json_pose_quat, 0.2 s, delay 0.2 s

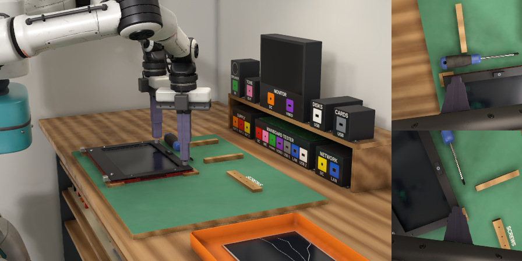R 497 -86 53, 0 0 -100, 91 -42 0, 0. L 478 132 55, 0 0 -100, 10 -100 0, 0. Base. Camera 112 -1463 489, 28 93 -25, 96 -29 -2
{"right": {"position": [0.497, -0.086, 0.053], "rotation": [0.001, -0.842, -0.540, -0.001], "gripper": 0.000}, "left": {"position": [0.478, 0.132, 0.055], "rotation": [0.000, -0.999, -0.048, 0.002], "gripper": 0.000}, "base": [0.000, 0.000, 0.000]}

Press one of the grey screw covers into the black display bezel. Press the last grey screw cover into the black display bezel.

{"right": {"position": [0.497, -0.086, 0.046]}, "left": {"position": [0.478, 0.132, 0.049]}}
